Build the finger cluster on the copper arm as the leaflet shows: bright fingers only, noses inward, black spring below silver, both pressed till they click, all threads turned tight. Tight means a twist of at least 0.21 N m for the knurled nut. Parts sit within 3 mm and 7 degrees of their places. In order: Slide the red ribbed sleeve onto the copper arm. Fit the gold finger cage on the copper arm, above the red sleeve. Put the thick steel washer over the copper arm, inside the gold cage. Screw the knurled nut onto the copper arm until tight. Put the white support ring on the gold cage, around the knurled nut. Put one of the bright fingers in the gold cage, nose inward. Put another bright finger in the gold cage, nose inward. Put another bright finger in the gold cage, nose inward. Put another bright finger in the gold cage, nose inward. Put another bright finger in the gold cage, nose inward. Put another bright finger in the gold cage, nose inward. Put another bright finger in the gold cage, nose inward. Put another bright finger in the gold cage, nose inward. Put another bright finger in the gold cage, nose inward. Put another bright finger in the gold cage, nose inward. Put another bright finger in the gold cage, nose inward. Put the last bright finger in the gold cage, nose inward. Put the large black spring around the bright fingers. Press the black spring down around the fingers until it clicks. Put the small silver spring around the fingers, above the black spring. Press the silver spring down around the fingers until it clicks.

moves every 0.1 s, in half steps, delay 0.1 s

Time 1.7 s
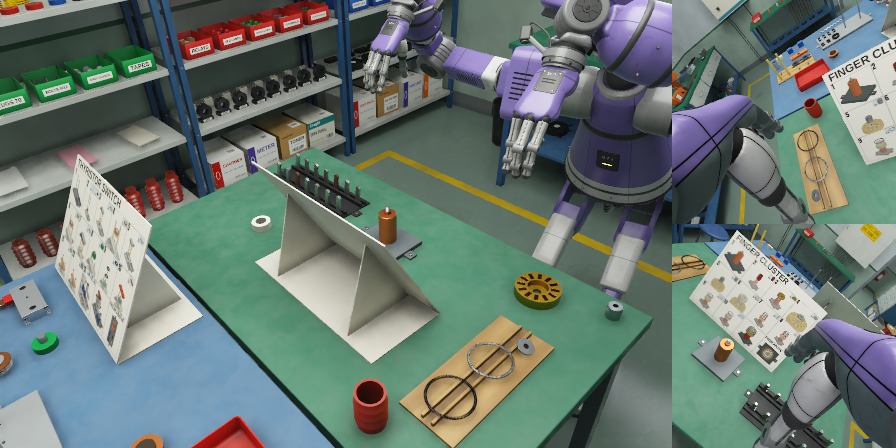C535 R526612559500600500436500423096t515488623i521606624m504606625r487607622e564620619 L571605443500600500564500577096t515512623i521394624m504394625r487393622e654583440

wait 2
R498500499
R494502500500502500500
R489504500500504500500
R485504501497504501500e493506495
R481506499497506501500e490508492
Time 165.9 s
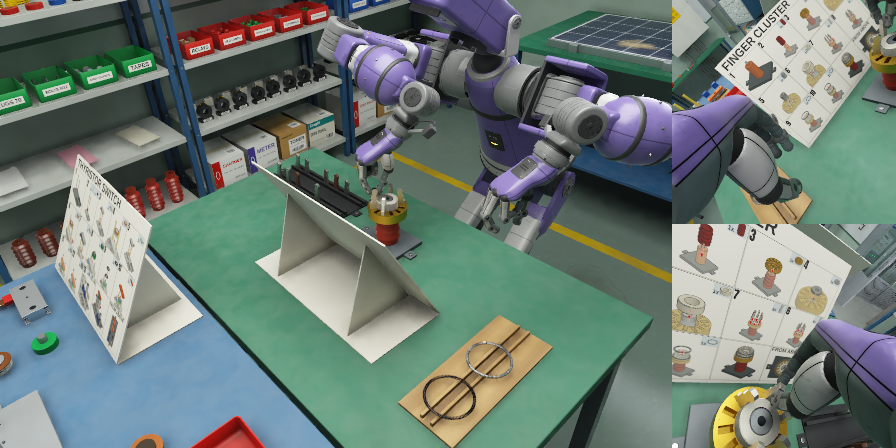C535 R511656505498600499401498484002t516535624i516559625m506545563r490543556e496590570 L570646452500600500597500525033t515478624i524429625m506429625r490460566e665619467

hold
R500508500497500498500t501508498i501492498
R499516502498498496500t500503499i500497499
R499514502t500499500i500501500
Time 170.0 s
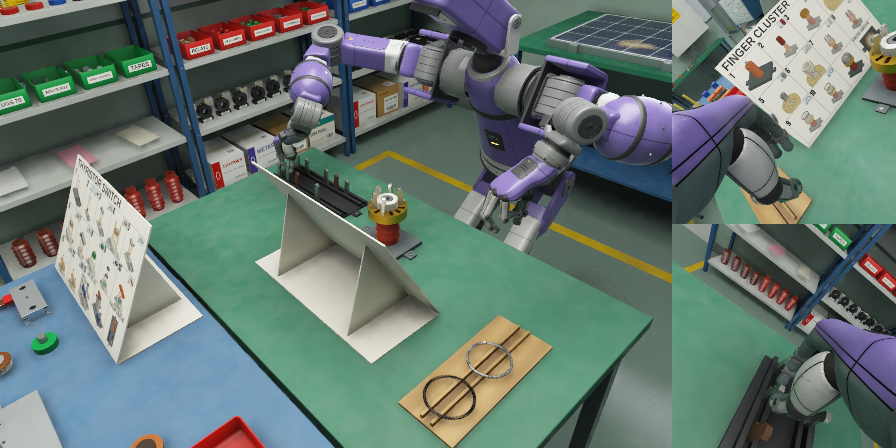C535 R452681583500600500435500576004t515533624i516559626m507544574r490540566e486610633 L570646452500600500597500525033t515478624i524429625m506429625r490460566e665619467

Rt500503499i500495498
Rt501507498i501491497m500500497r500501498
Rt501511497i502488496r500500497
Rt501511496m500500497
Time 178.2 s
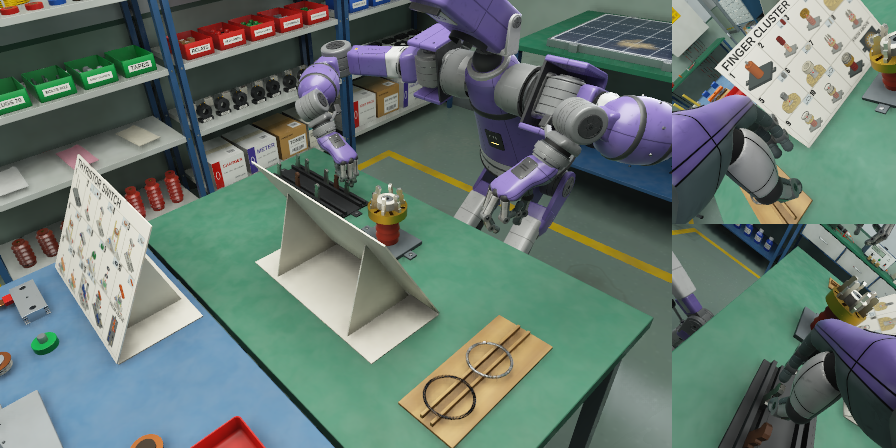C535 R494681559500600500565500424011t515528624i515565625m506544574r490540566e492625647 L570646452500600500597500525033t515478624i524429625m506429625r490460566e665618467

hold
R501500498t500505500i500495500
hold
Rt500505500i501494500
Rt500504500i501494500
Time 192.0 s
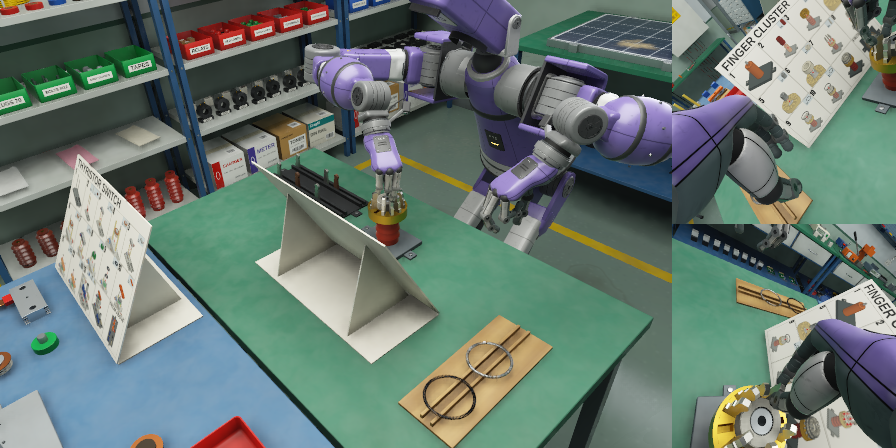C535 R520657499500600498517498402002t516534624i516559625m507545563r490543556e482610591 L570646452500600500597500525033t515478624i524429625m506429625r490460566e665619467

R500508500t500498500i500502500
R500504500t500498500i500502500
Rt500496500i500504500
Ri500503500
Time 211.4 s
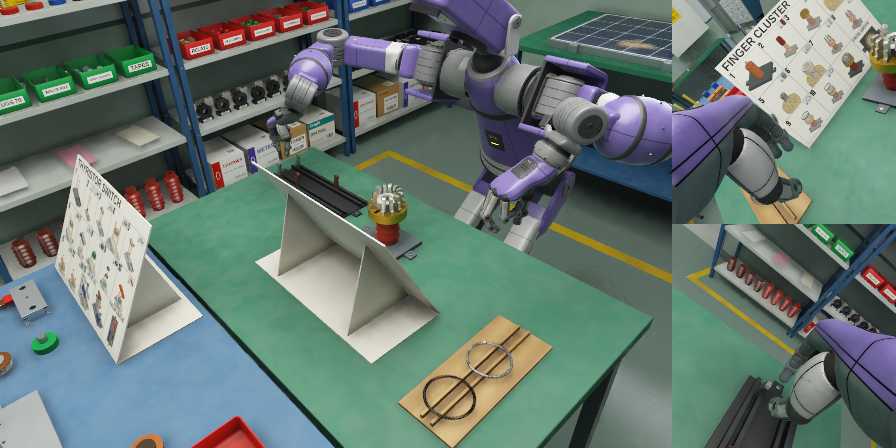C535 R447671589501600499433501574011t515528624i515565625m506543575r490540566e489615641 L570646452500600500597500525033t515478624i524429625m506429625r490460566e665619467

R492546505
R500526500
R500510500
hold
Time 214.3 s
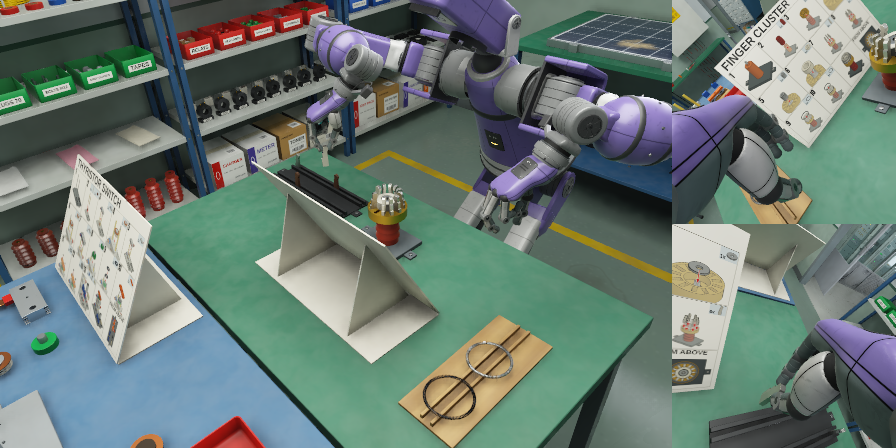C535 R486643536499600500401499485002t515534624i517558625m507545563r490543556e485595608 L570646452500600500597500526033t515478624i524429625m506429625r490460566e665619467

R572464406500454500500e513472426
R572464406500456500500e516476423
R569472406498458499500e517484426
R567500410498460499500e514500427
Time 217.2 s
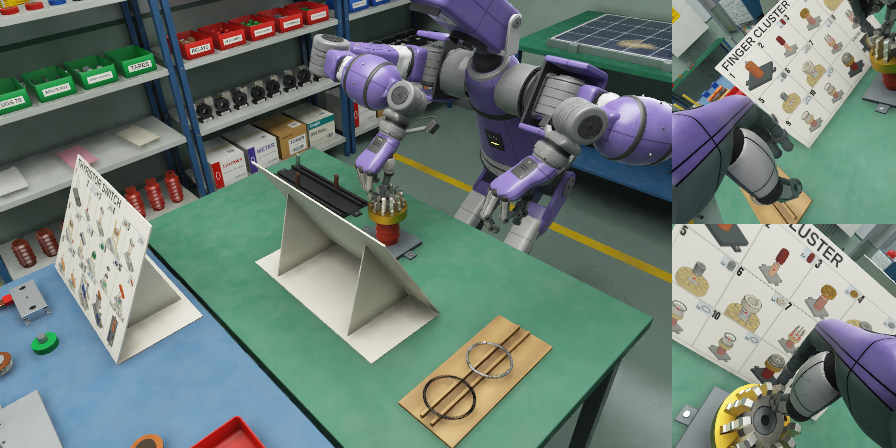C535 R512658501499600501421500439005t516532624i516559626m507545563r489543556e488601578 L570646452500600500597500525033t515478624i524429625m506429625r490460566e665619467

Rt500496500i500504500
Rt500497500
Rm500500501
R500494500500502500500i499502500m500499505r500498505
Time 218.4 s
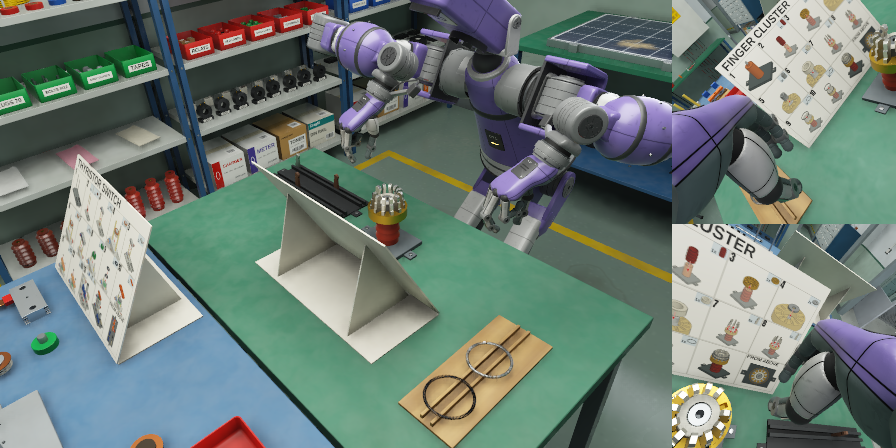C535 R502641520500600500405500469011t515529624i516565626m507544573r490540565e487592593 L570646452500600500597500525033t515478624i524429625m506429625r490460566e665619467

R439540615503550499500m500500501
R438538617502552501500r500500501
R436540616502554501500
R438542617502554501500e506540590
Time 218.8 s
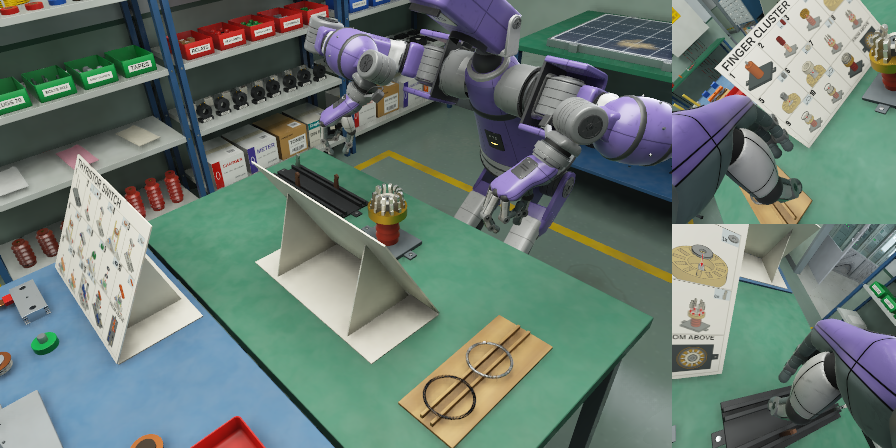C535 R489649545500600499400500506011t515529624i516565626m506544574r490540566e484599613 L570646452500600500597500525033t515478624i524429625m506429625r490460566e665619467

R440540613502550501500e515534591
R440538613503548499500
R437538614503548499500
R438540612502546501500
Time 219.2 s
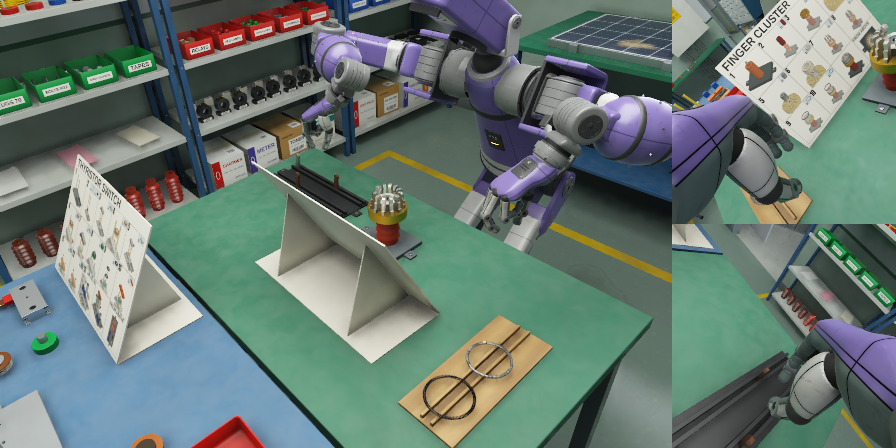C535 R475658570501600499410501544011t515529624i516565626m506543574r490540566e487608634 L570646452499600500597501525033t515478624i524429625m506429625r490460566e665619467

R441542612502542501500
R442546610502538501500
R454556587502528501500
R467568562502518501500
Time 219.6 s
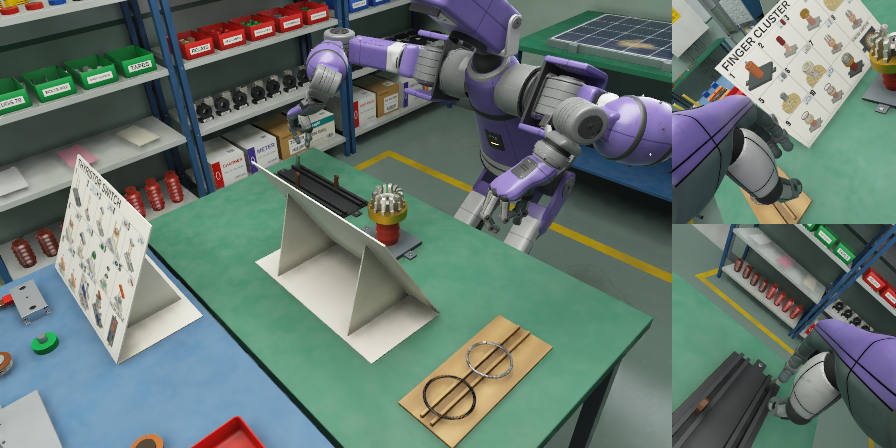C535 R462667594501600499429501570011t515529624i516565626m506543574r490540566e495617650 L570646452500600500597500525033t515478624i524429625m506429625r490460566e665619467

R482566533501510503500
R493550512
R499530502
hold
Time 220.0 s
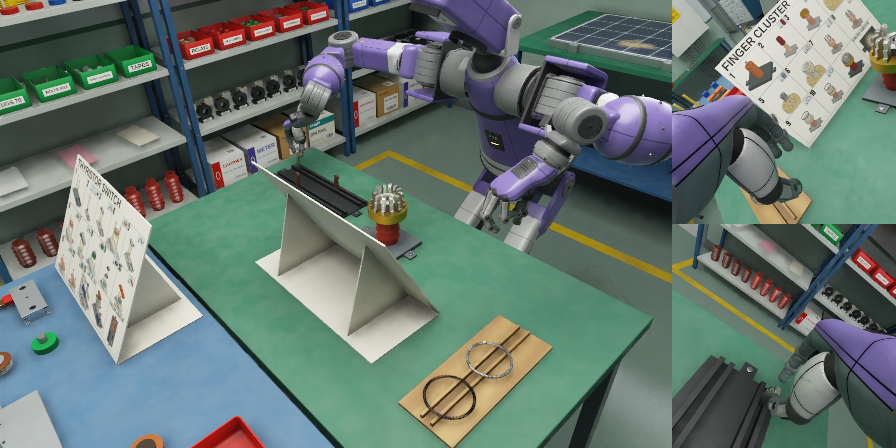C535 R457681603500600500436500577011t515529624i516565626m506543574r490540566e498621654 L570646452500600500597500526033t515478624i524429625m506429625r490460566e665619467

hold
R500500500
Rt500501501i500497500
R500502500t500503501i500495500
R501502498t500504500i500495500
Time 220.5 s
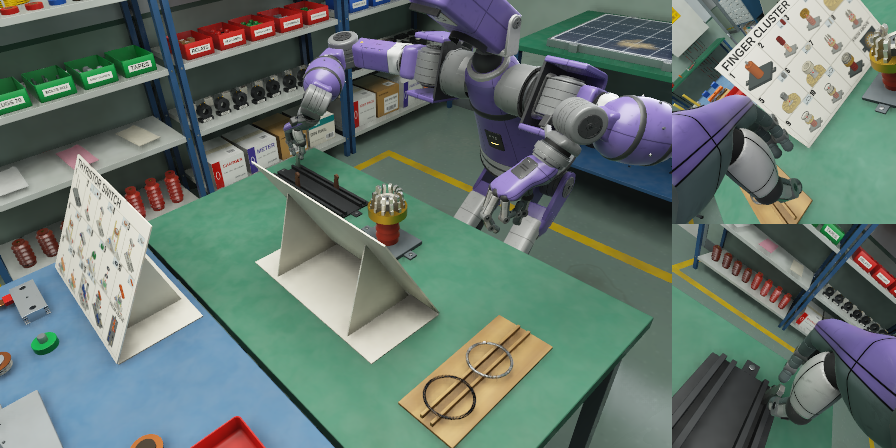C535 R457681603500600500435500576010t515529624i516565626m506543574r490540566e498621654 L570646452500600500597500525033t515478624i524429625m506429625r490460566e665619467

Rt499505500i500494500
Rt499505500i500494500
Rt500505500i501494500
Rt501503499i501496499r500500499
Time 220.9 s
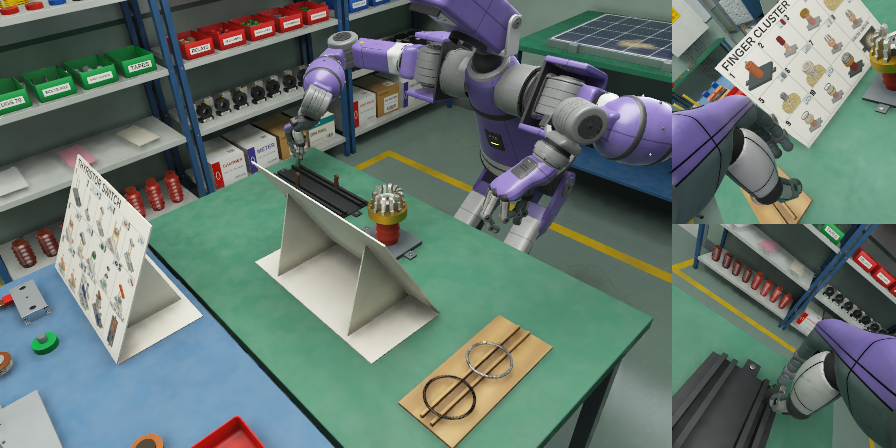C535 R457681603500600500435500576003t515533625i516559626m506543574r490540566e498621654 L570646452500600500597500525033t515478624i524429625m506429625r490460566e665619467

Rt501507497i501492496m500500498r500501498
Rt501512496i502488495m500500497r500500497
Rt501512496r500500497
Rt501512496m500500497r500500497
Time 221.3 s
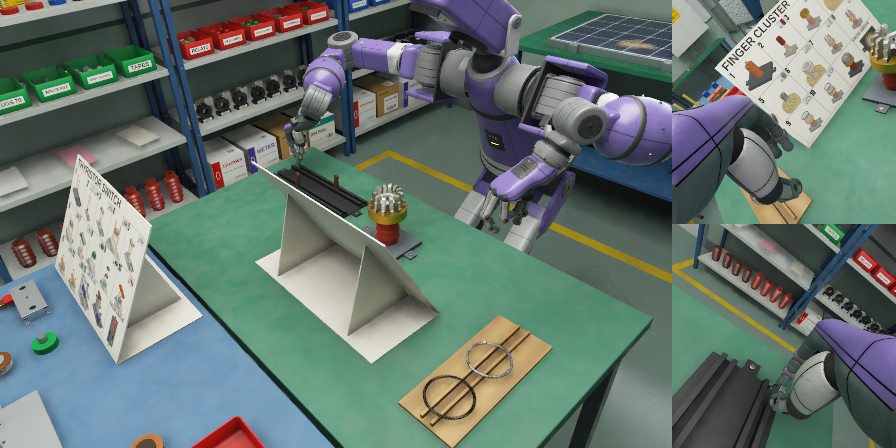C535 R457681603500600500435500576002t515533624i516557625m506544573r490541565e498621654 L570646452500600500597500525033t515478624i524429625m506429625r490460566e665619467

R501476498500498500500m500500497r500500497
R504436493500496500500m500500497r500500497
R516410474500494500500e492476490 Le499500502
R532408444501490498500m500500497r500501497e476464467
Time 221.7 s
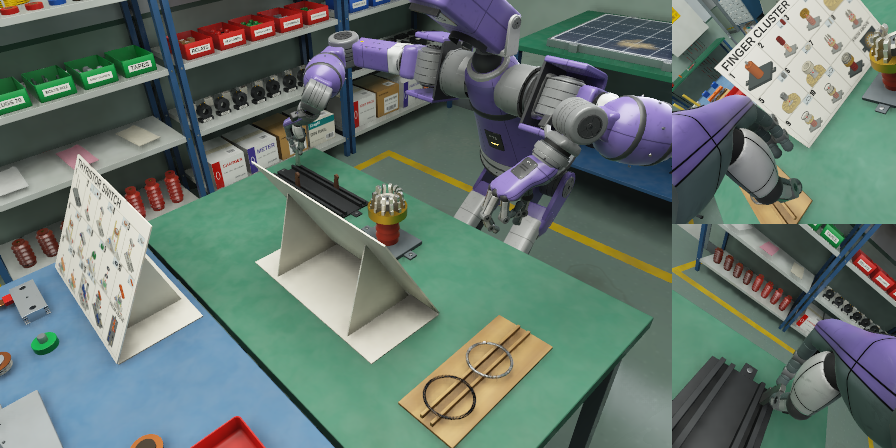C535 R458675602500600499434500575002t515534624i516557625m506544569r490540561e498620655 L570646452500600500597500525033t515478624i524429625m506429625r490460566e665619467

R544422417501486498500e464448443
R554442400502484501500e459434421
R560454394502484501500m500500497r500501498e463426407
R563458389501484498500
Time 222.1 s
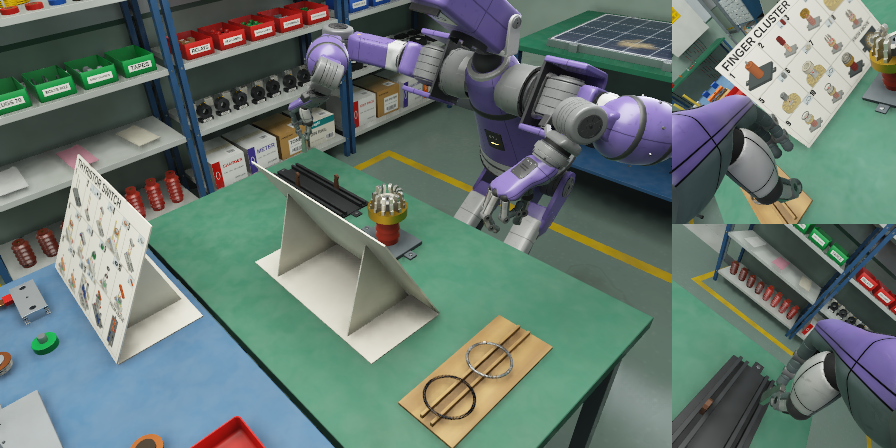C535 R467658586499600500427499569002t515534624i516557625m506544567r490541558e491610643 L570646452500600500597500526033t515478624i524429625m506429625r490460566e665619467

R562460390501482498500
R562462390498482499500t502511497m500501498r500501499e487448387
R562462390498482499500e498448389
R563460389498482499500e509448386
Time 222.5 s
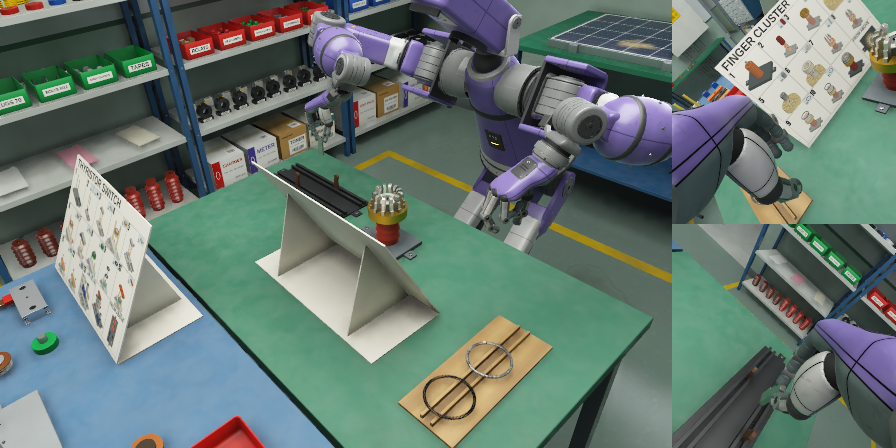C535 R482648559499600500418499557002t515534624i516557625m506545564r490543556e486593613 L570646452500600500597500525033t515478624i524429625m506429625r490460566e665619467

R563460389498482499500e526438389
R563460389500482500500e536442391
R562460390500482500500e541458394
R559462391498482499500e543474399
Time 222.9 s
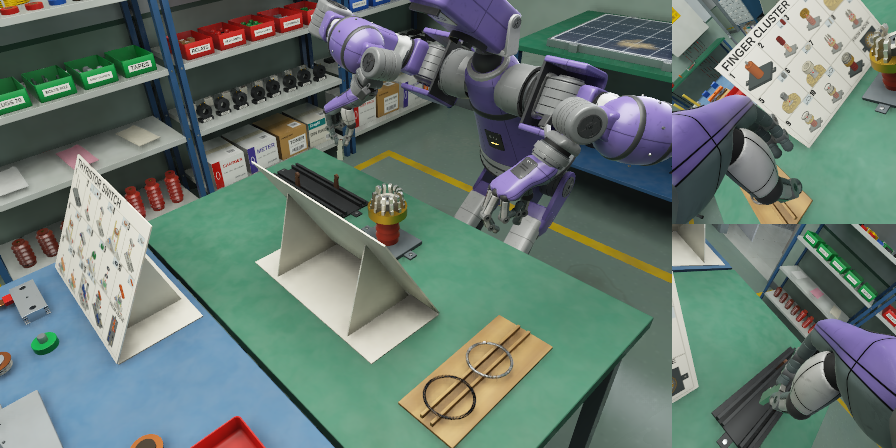C535 R496639535498600501411498546002t516534624i516557625m506545563r490543556e493582589 L570646452500600500597500526033t515478624i524429625m506429625r490460566e665619467

R558478393498484499500e543486402
R558506397498486499500e543502402
R545540419498488499500e532518421
R522572457
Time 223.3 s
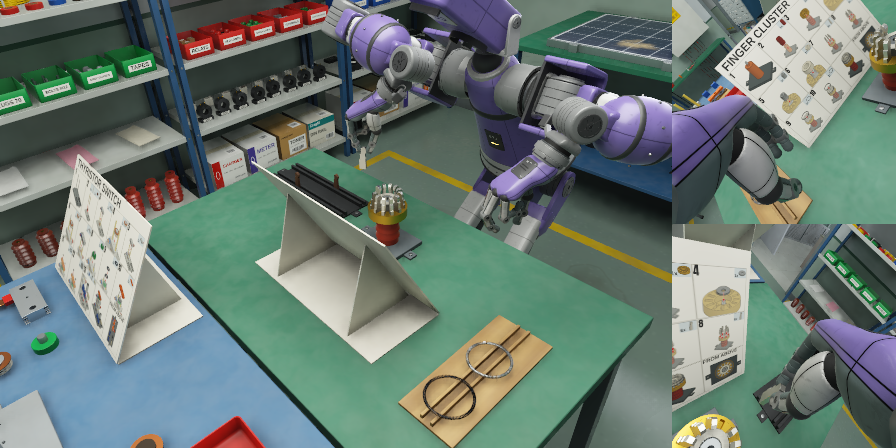C535 R509637512499600501406499535002t516534624i516557625m506545563r490543556e502582568 L570646452500600500597500526033t515478624i524429625m506429625r490460566e665619467

R506580487
R498566499499498502500
R499542502
R500518500
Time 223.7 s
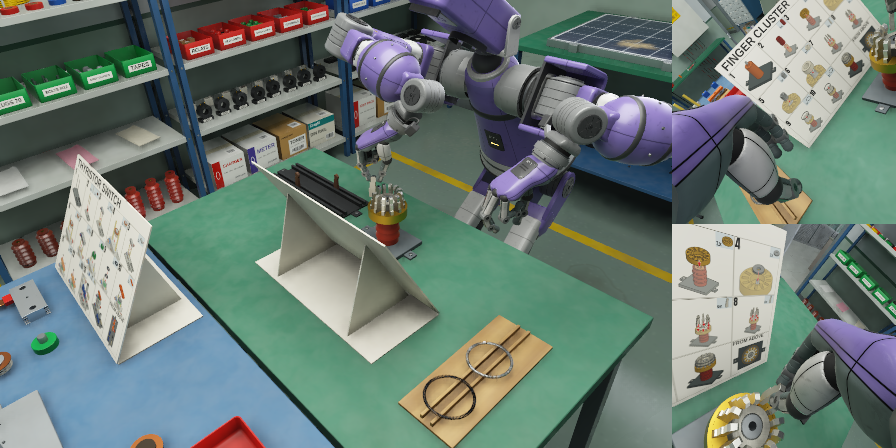C535 R511651509499600500406499533002t516534624i516557625m506545563r490543556e501588564 L570646452500600500597500525033t515478624i524429625m506429625r490460566e665619467

R500504500
hold
hold
R503502499502502501500
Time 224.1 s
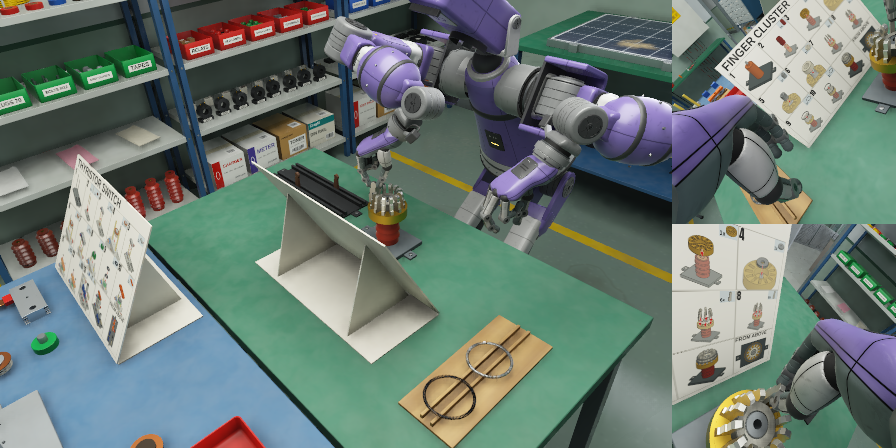C535 R511654509498600500406498533002t516534624i516557625m506545563r490543556e501589564 L570646452500600500597500525033t515478624i524429625m506429625r490460566e665619467

R505504499503504502500
R504506498
R500506500
R499508502
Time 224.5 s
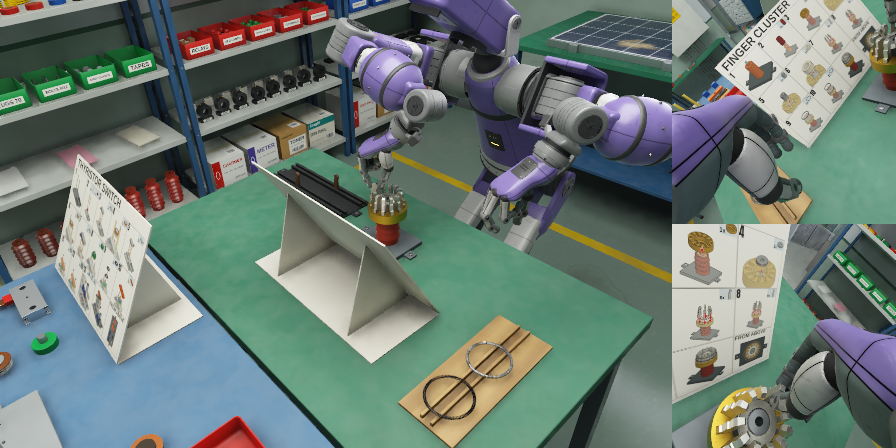C535 R511654508498600502406497534002t516534624i516557625m506545563r490543556e502590562 L570646452500600500597500526033t515478624i524429625m506429625r490460566e665619467

R500508500
hold
hold
hold
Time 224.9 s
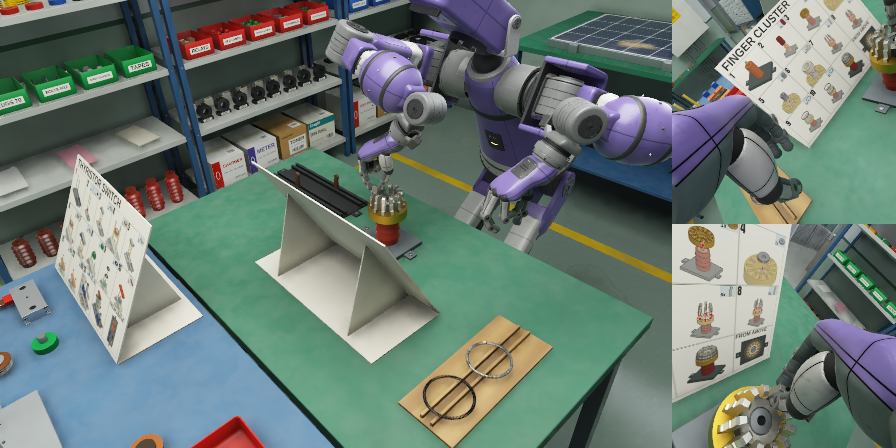C535 R511656509498600502406497534002t516534624i516557625m506545563r490543556e501590562 L570646452500600500597500525033t515478624i524429625m506429625r490460566e665619467

hold
R500510500t501506498i501494498
R499516502t499500500i500499500
R499514502t500499500i500501500
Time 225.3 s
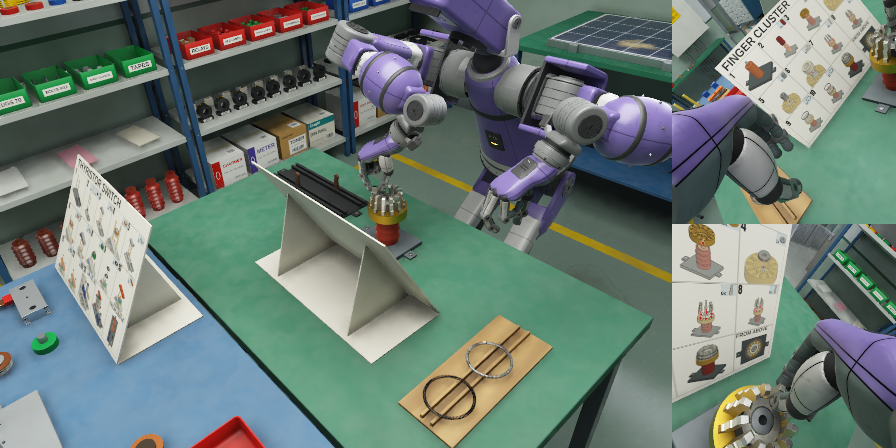C535 R511657509498600502406497535003t516534624i516558626m506545563r490543556e501591562 L570646452500600500597500525033t515478624i524429625m506429625r490460566e665619467

R500506500t500499500i500502500
Rt501498500i500502500
Rt500497500i499503500
Rt500495500i499506500m500498503r500499504
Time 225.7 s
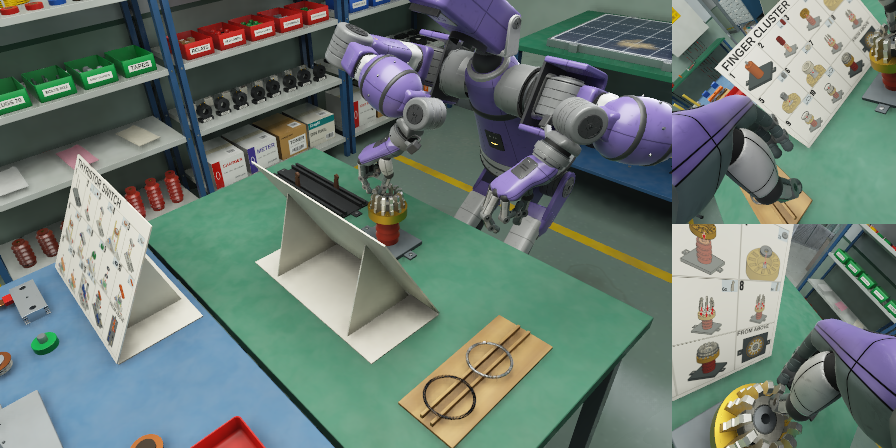C535 R511659509498600502406497534006t516531624i516560626m506545563r490543556e501592562 L570646452500600500597500525033t515478624i524429625m506429625r490460566e665619467

Rt499498500m500498505r500497506
Rm500499508r500498508
Ri500501500
Rm500500504r500500504 Lt500503501i500495501m500498501r500500501
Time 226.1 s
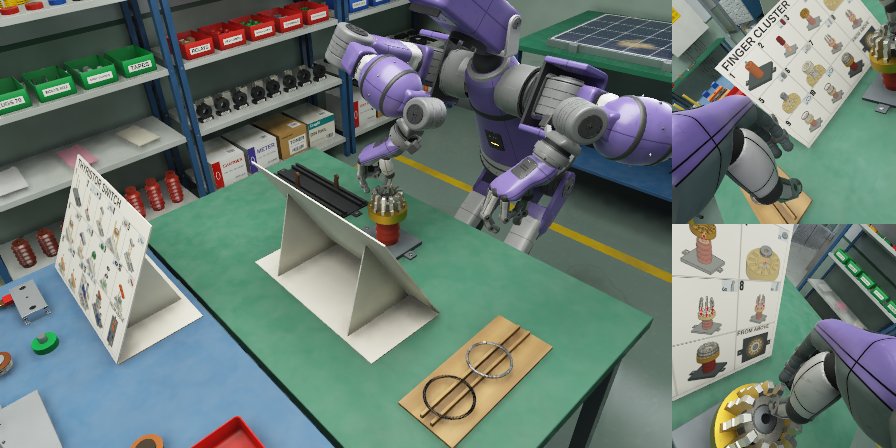C535 R511658509498600502406497534011t515529624i515566626m506543570r490540564e501592562 L570646452500600500597500525033t515478624i524429625m506429625r490460566e665619467

Rm500500502 Lt500514502i499484502m500489502r500501513
Rm500500502 Lt500526501i498474501m499477502r499489539
Rm500500502r500500501 Lt500530498i497474498m498472500r498453554
Lt500522497i498482497m498476499r498436541
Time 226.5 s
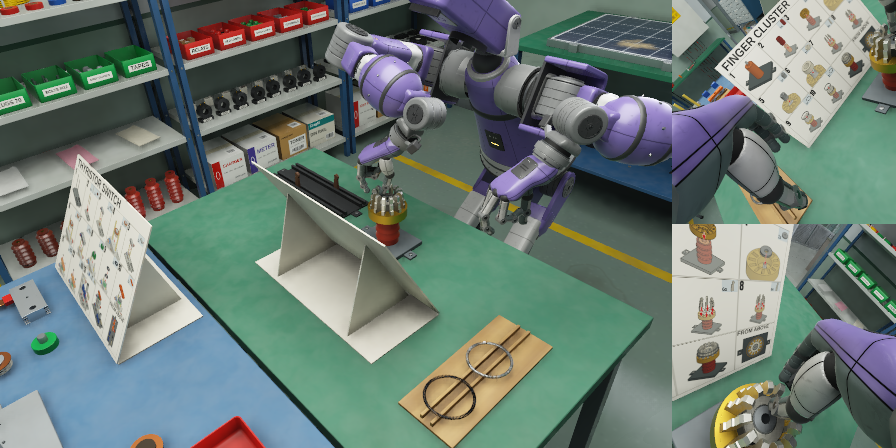C535 R511658509498600502406497534011t515529624i515566626m506543573r490540566e501592562 L570646452500600500597500525080t515501626i522404627m505408627r489450606e665619467

Rm500501501 Li499490497m499486498r499451517
Rm500501501 Lr500477500
Lr500489498
hold
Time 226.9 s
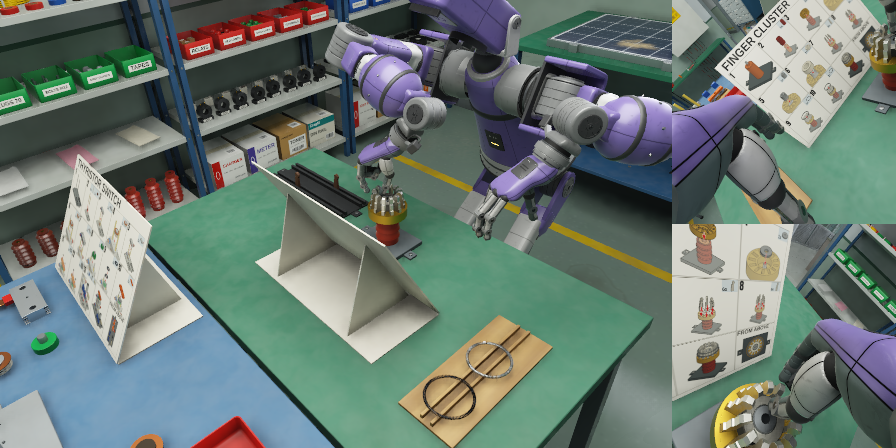C535 R511658509498600502406497534011t515529624i515566626m507544574r490540566e501592562 L570646452500600500597500525096t515512623i521398625m504394625r488399622e665619467

hold
hold
Lr500499500
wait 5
R498460503500498500500e505470515
R493420512500492500500e502452534
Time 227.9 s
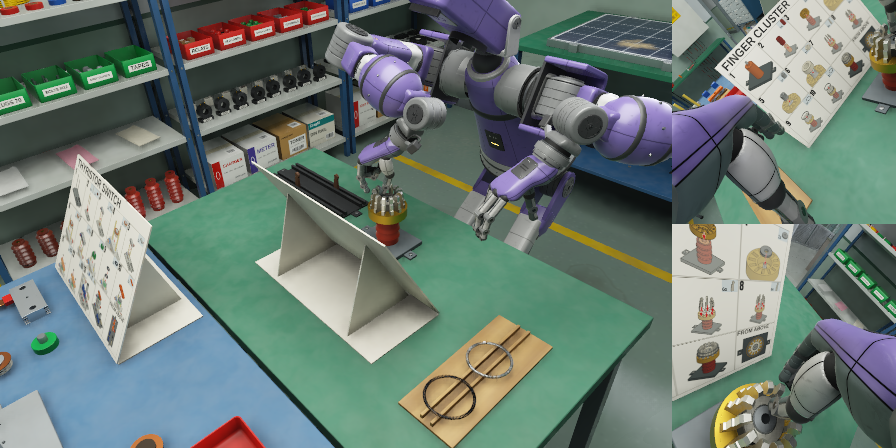C535 R511658509498600502406497534011t515529624i515566626m507544574r490540566e501592562 L570646452500600500597500525096t515512623i521398625m504394625r488393622e665619467

R473420544500476500500e477456575
R449442576500462500500e453472619
R433472595500456500500e444494646
R428494603501450498500e446520666
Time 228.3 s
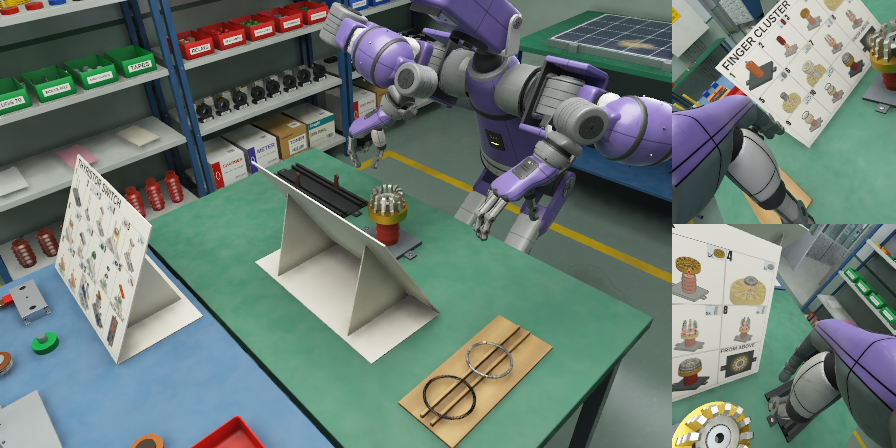C535 R505643518497600501402497518011t515529624i515566626m507544574r490540566e496583578 L570646452500600500597500525096t515512623i521398625m504394625r488393622e665619467

R428504603499448497500e458542680
R429506604499446497500e473578687
R427508608501442498500e494608691
R423508610501442498500
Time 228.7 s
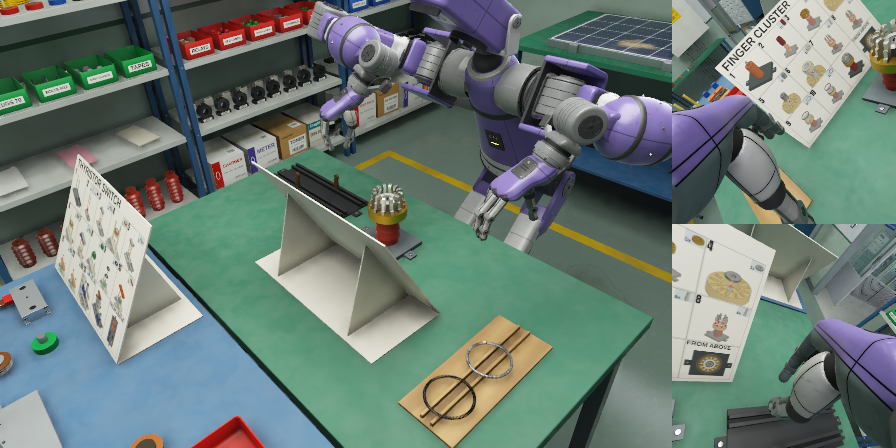C535 R490643540499600499402498479011t515529624i515566626m507544574r490540566e487592616 L570646452499600500597501525096t515512623i521398625m504394625r488393622e665619467

R423508610500442500500
R425506607500444500500
R424506608501446498500
R426506605503448499500
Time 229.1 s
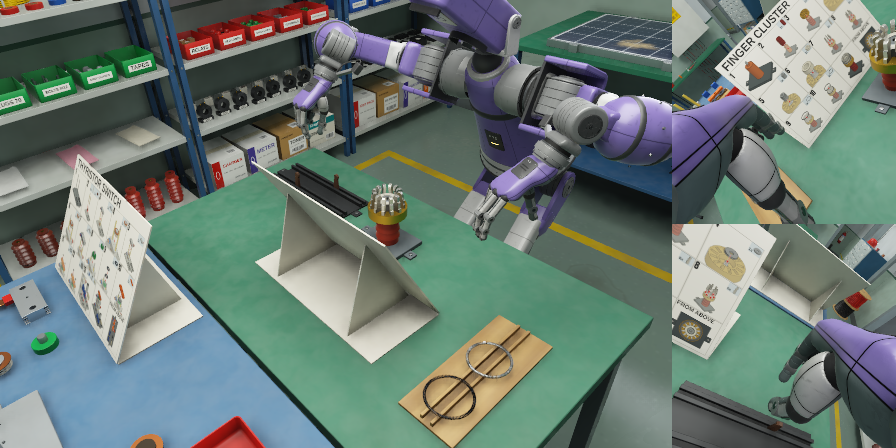C535 R473644564500600499421499439011t515529624i515566626m507544574r490540566e497614653 L570646452499600500597501525096t515512623i521398625m504394625r488393622e665619467

R428508603502452501500
R434506596500458500500
R445504579500466500500
R456504560502474501500
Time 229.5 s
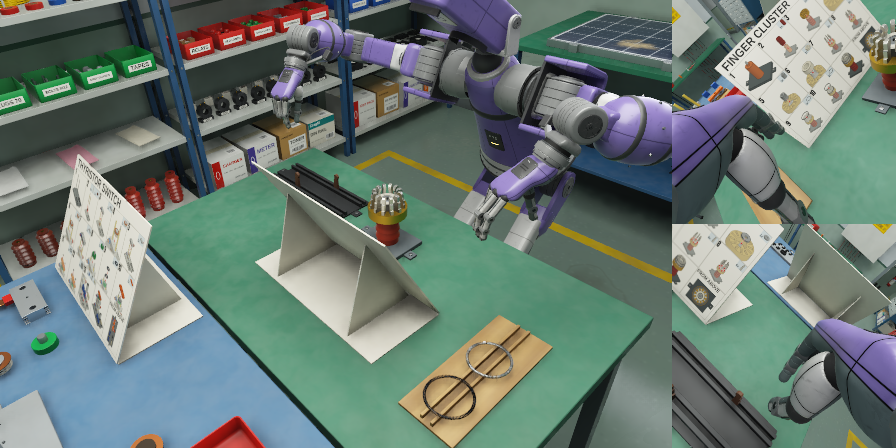C535 R458646586501600499447500415011t515529624i515566626m507544574r490540566e508622665 L570646452500600500597500525096t515512623i521398625m504394625r488393622e665619467

R477504533
R493502512502496501500
hold
hold
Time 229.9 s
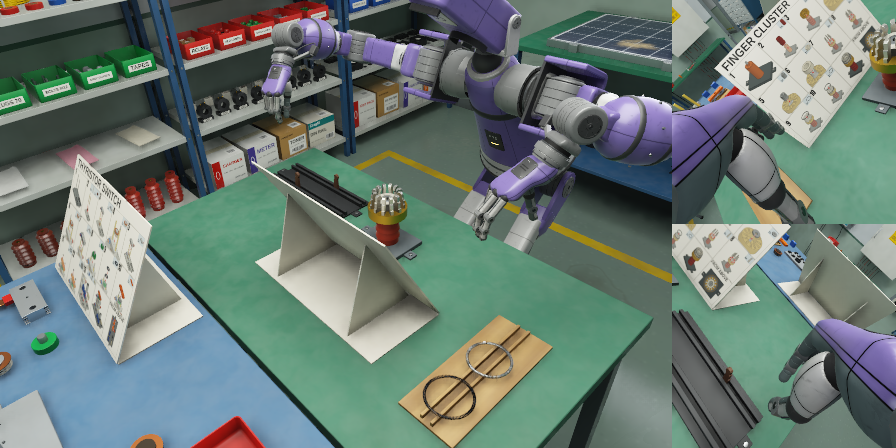C535 R451646595500600500458500409011t515529624i515566626m507544574r490540566e509623666 L570646452500600500597500525096t515512623i521398625m504394625r488393622e665619467

hold
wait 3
B502503500
B505509500
B509516500
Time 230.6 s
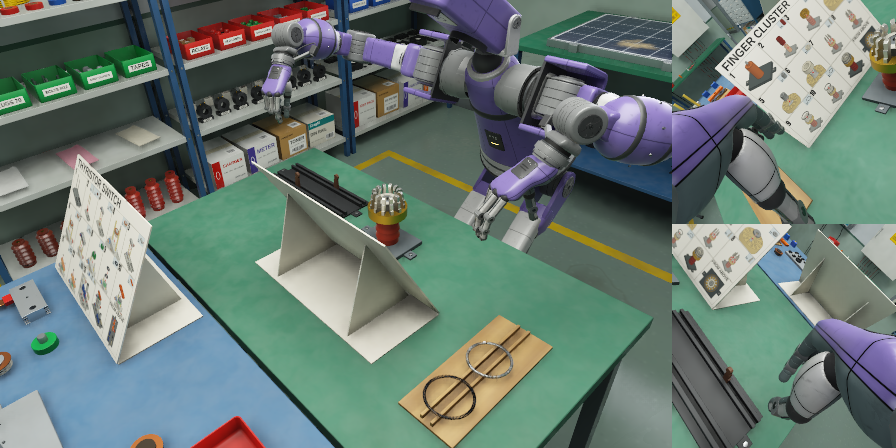C535 R452646595500600500458500409011t515529624i515566626m507544574r490540566e509623665 L570646452500600500597500525096t515512623i521398625m504394625r488393622e665619466

B513522500
B515526500
B517530500
B518532500
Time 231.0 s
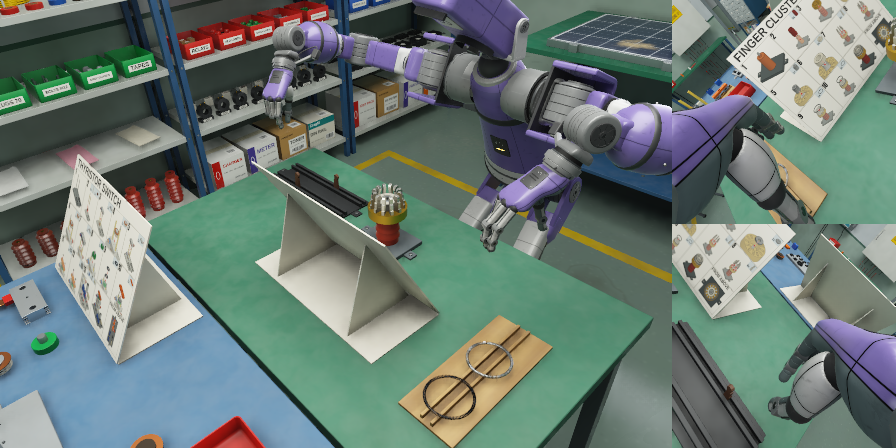C535 R454646582500600500458500409011t515529624i515566626m507544574r490540566e512623651 L572646440500600500597500525096t515512623i521397625m504394625r488393622e668619452

B519534500
B519534500
B518531500
B516527501
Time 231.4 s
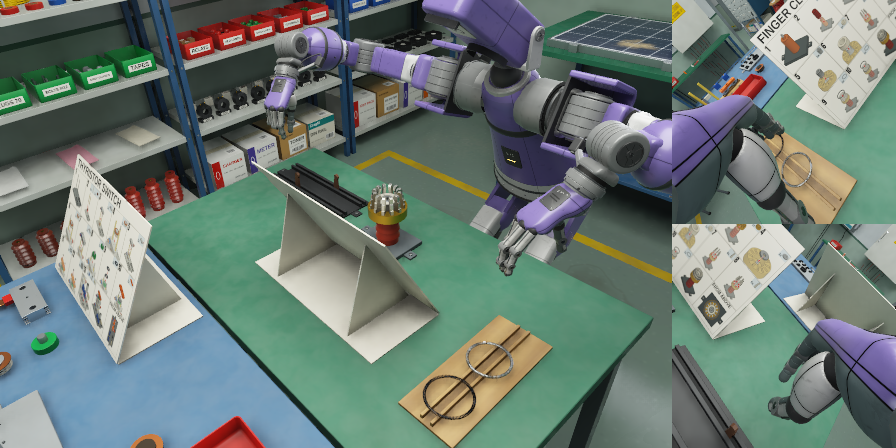C535 R457646567500600500458500409011t515529624i515566626m507544574r490540566e514623638 L575646425500600500597500525096t515512623i521397625m504394625r488393622e670619439

B513523501
B510518500
B507512499
B503506500
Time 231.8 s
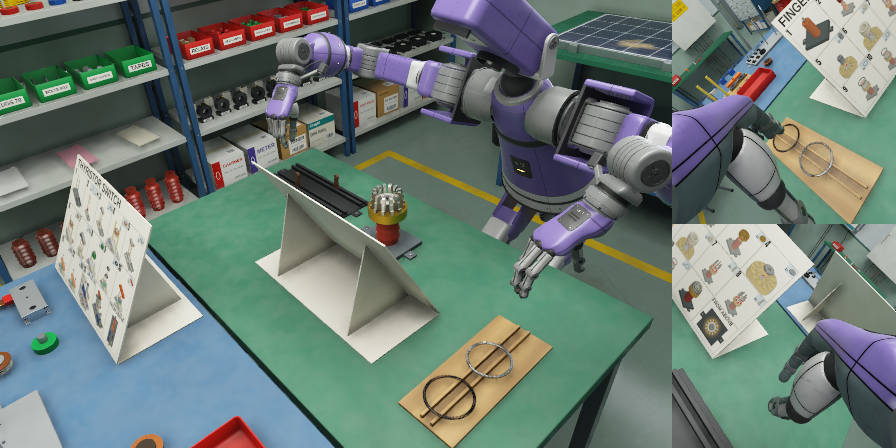C535 R459646555500600500458500409011t515529624i515566626m507544574r490540566e516623627 L578646413500600500597500526096t515512623i521397625m504394625r488393622e672619428

hold
hold
hold
hold
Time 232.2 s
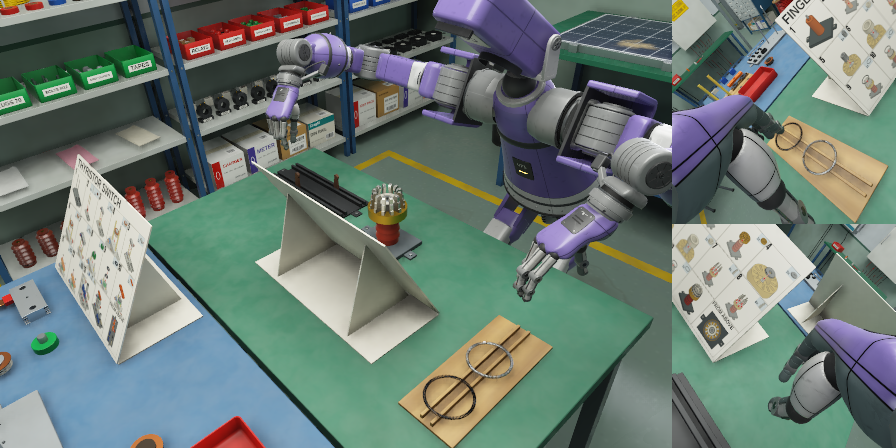C535 R459646554500600500458500409011t515529624i515566626m507544574r490540566e517623625 L578646412500600500597500526096t515512623i521397625m504394625r488393622e673619426

hold
hold
hold
hold
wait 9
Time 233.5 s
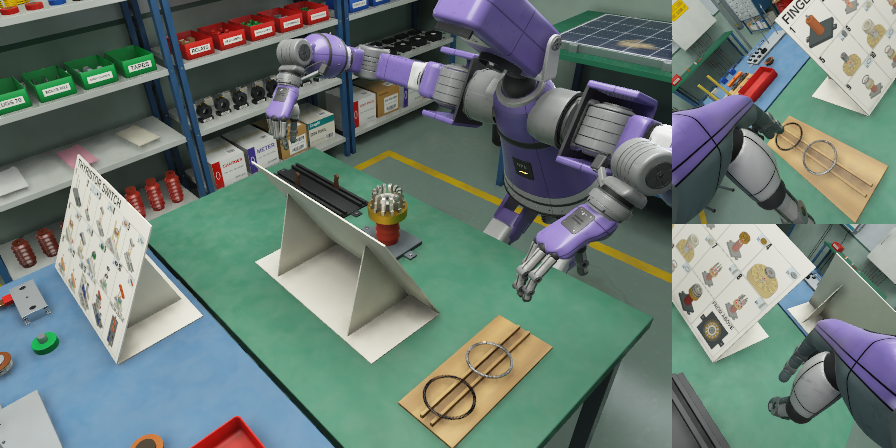C535 R459646554500600500458500409011t515529624i515566626m507544574r490540566e517623625 L578646412500600500597500526096t515512623i521396625m504394625r488393622e673619426

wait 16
L497504498t500498501i500501500m500502500r500503500
L473522486500506500500i500499500r500502500
L448546473500516500500i500499500m500501500
L428562465500534500500
L419570460500550500500
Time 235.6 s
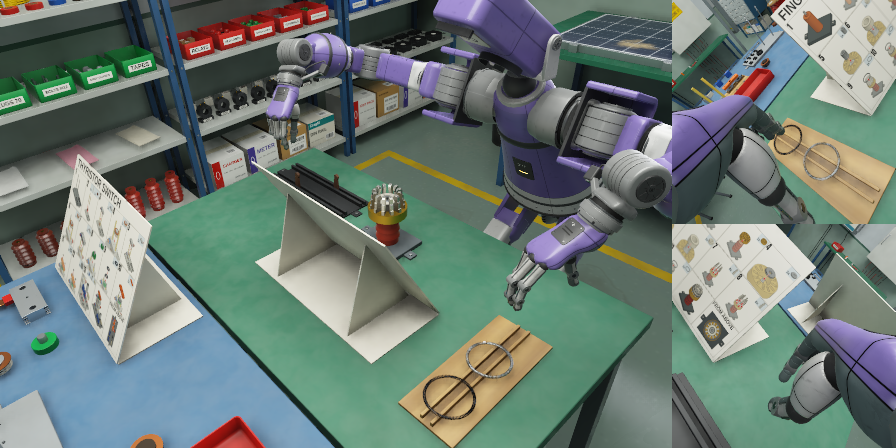C535 R459646554500600500458500409011t515529624i515566626m507544574r490540566e517623625 L572651409500600500598500520096t515511624i521398625m504396625r488395622e668618423

L417574459500558500500
L416576458499564502500
L417572456499560502500e375514470
L420570458499554502500e371522482
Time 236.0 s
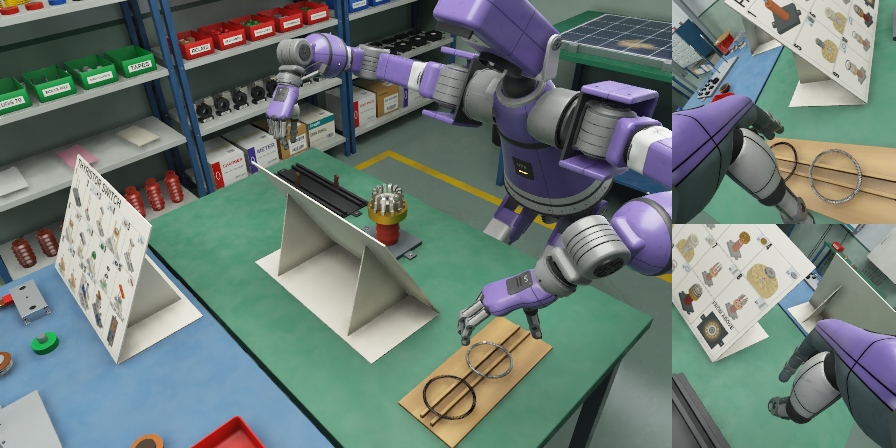C535 R459646554500600500458500409011t515529624i515566626m507544574r490540566e517623625 L555667400501600501598500478096t515510624i521396625m504396625r488395622e647617415

L429564466499536502500
L442558472497520501500
L461550479497508501500
L477540488
